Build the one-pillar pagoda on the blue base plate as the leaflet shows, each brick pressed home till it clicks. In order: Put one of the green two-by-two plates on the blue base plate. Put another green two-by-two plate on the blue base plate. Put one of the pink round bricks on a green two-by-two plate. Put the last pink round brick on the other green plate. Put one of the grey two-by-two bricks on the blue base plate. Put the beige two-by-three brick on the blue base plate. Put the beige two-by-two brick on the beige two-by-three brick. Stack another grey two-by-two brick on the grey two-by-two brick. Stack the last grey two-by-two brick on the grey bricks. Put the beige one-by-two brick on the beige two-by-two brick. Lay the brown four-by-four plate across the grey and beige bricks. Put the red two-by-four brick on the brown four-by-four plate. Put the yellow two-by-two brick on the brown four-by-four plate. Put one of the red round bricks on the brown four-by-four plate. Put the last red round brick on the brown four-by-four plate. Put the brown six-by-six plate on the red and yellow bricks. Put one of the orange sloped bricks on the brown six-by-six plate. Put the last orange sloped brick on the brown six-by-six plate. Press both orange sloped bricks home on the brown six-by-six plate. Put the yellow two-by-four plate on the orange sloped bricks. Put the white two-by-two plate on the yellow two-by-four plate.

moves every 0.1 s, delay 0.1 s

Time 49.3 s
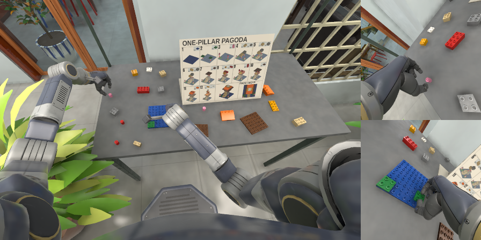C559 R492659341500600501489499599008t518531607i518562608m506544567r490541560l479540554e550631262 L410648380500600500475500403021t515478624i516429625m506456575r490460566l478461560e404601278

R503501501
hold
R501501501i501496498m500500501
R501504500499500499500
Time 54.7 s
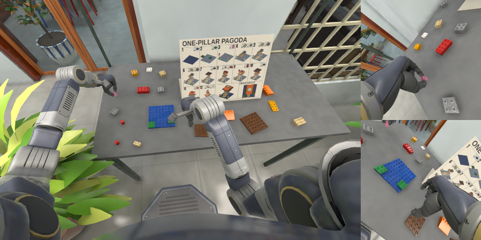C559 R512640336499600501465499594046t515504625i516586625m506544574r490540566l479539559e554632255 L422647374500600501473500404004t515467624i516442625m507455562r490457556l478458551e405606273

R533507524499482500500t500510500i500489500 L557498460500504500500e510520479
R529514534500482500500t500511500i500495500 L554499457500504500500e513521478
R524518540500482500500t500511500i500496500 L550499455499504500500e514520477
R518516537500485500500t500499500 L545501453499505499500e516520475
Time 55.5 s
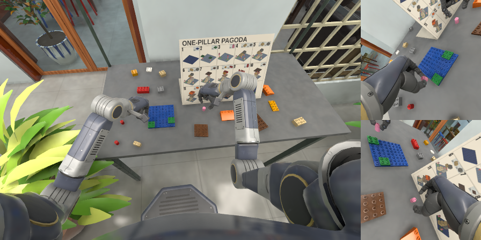C559 R533648358499600500428500570022t515519625i515568625m506544574r490540565l479539559e556628273 L464647338500600501462501407004t515467624i516442625m507455562r490457556l478458551e417624250

L503509494
L500506499
hold
hold
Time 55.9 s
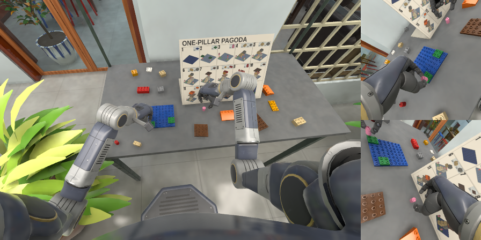C559 R533648358500600500429500570020t515522625i516571625m506544575r490540566l478539560e557628273 L467650333500600500461500408004t515467624i516442625m507455562r490457556l478458551e421626246

hold
R500499499
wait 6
L499500499
hold
hold
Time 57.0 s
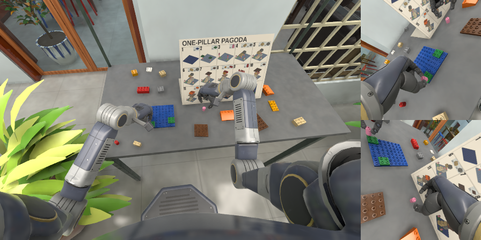C559 R533648358500600500429500570020t515522625i516571625m506544575r490540566l478539560e556628273 L466650334500600500461500408004t515467624i516442625m507455562r490457556l478458551e421626246

hold
L500502499502500499500
L499504499504500498500
L499504499
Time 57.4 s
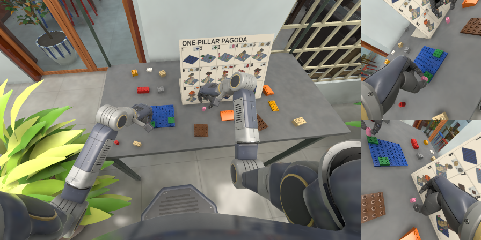C559 R533648358500600500429500570020t515522625i516571625m506544575r490540566l478539560e556628273 L466651333501600502461502408004t515467624i516442625m507455562r490457556l478458551e421627245

L500503499
hold
L501501500
hold
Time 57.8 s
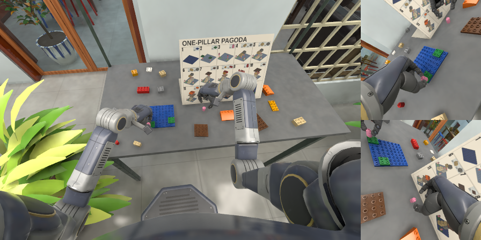C559 R533648358500600500429500570020t515522625i516571625m506544575r490540566l478539560e556628273 L466652334502600504461504408004t515467624i516442625m507455562r490457556l478458551e424628242

L499500501
L498500499
L498500498
L499500497
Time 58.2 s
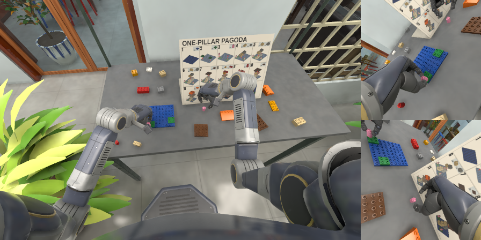C559 R533648358500600500429500570020t515522625i516571625m506544575r490540566l478539560e556628273 L466652334502600503461504408004t515467624i516442625m507455562r490457556l478458551e423628242

L501500497
L503500498
L503501500
L501501501
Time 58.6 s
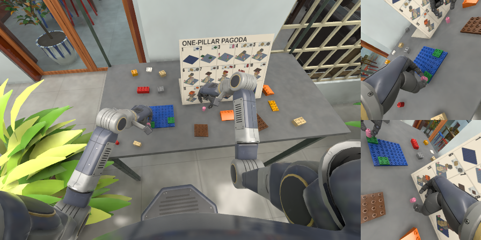C559 R533648358500600500429500570020t515522625i516571625m506544575r490540566l478539560e556628273 L467652334502600504461504408004t515467624i516442625m507455562r490457556l478458551e424628242

L499501501
L498501500
L499502499
L499503498
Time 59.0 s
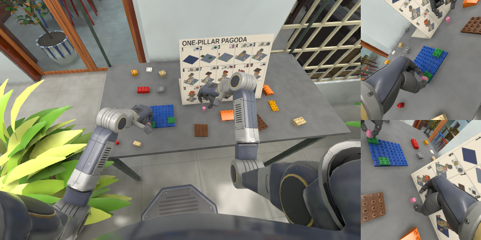C559 R533648358500600500429500570020t515522625i516571625m506544575r490540566l478539560e556628273 L466652334502600503461504408004t515467624i516442625m507455562r490457556l478458551e424628242

L499504498
hold
hold
hold
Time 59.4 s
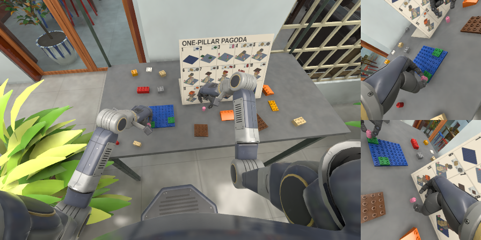C559 R533648358500600500429500570020t515522625i516571625m506544575r490540566l478539560e556628273 L466653334502600504461504408003t515466624i516442625m507455562r490457556l478458551e424628241

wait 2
R499508500500499500500t500506500i500496500 Lt501493498i501508497
R499515500 L500501499t500501500i500501500
R499516499t500505500 L500500500t500502500i500499500
R500513499t500505500i500496500 L499499499t500503500i500498500
